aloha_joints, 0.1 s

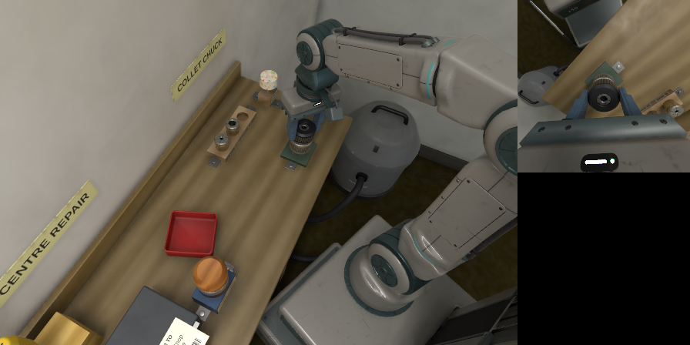R joints 12 -6 4 122 0 64 9, 387 -41 85, 0 0 -100, 28 96 0, 52. Torso joints 347. Camera 94 375 695, 38 -37 -85, -66 -75 3
[0.204, -0.101, 0.075, 2.130, 0.006, 1.115, 0.154, 0.48, 0.347]

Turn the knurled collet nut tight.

[0.237, -0.098, 0.101, 2.127, 0.013, 1.108, 0.645, 0.39, 0.347]
